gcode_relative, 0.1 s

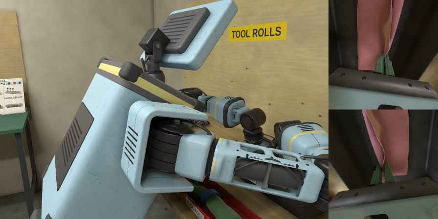R 527 -193 26, 15 1 -99, 99 -1 15, 10. L 530 -33 25, 14 -1 -99, -99 2 -14, 3. Base. Camera -155 -750 501, 38 89 -24, 92 -40 -2

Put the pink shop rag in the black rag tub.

T1 G91 G1 X-0.3 Y0.0 Z-0.1 A0.0 B0.0 C0.0 S19.5
T2 G91 G1 X-0.3 Y-0.9 Z-0.5 A0.1 B0.4 C0.0 S12.7
